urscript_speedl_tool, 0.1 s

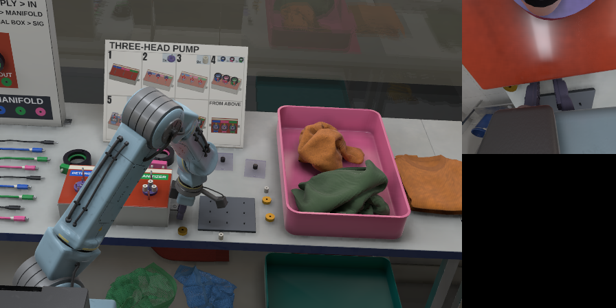R -69 1158 1237, -21 98 0, 1 0 100, 19. Camera 1177, 3 61 79, 100 -5 0

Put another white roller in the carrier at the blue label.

speedl(in_tool([-0.003, 0.001, 0.012, 0.00, 0.00, 0.00]), a=5)
rq_move(189)
